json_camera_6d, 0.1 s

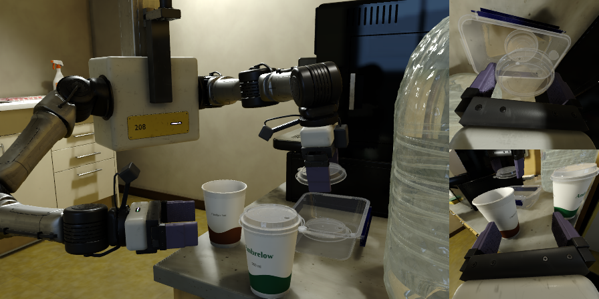R -61 126 676, 99 -4 11, 12 20 -97, 94. L 190 48 740, 16 95 28, 39 -33 86, 91. Base. Camera 1086, -2 -98 -20
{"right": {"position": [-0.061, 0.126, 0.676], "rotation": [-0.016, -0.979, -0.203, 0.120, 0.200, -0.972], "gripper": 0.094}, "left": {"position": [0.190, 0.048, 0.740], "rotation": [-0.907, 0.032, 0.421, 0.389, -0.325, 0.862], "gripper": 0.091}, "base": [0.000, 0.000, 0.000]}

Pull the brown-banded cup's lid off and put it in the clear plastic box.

{"right": {"position": [-0.040, 0.135, 0.628], "rotation": [-0.016, -0.979, -0.203, 0.118, 0.199, -0.973], "gripper": 0.094}, "left": {"position": [0.199, 0.067, 0.745], "rotation": [-0.902, 0.050, 0.428, 0.387, -0.344, 0.856], "gripper": 0.083}, "base": [0.000, 0.000, 0.000]}
